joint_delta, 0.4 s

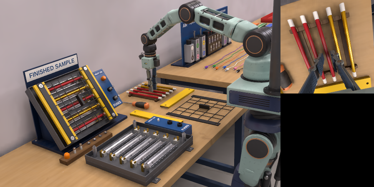R joints 8 68 -6 54 6 58 -15, 678 -126 44, 0 0 -100, 2 -100 0, 24. Torso joints 453. Base. Camera -433 1346 714, 59 -72 -36, -79 -61 -8

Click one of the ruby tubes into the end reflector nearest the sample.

R500509501498500491500500 B500500500
